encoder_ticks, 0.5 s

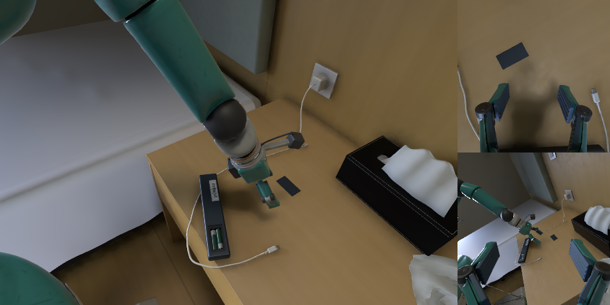R joints 31 50 71 61 91 75, 579 -258 844, 23 97 -8, 88 -24 -41, 96. L joints 3 57 100 77 -6 64, 600 142 588, 41 -19 -89, -50 -86 -4, 70. Torso joints 375. Camera 316 -91 1058, 41 57 -71, 82 -57 2
2401,2620,2854,2745,3080,2896,96,2083,2696,3183,2920,1978,2776,70,375

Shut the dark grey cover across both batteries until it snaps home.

2401,2620,2854,2745,3081,2896,96,2038,2788,2988,3280,1835,2732,70,375
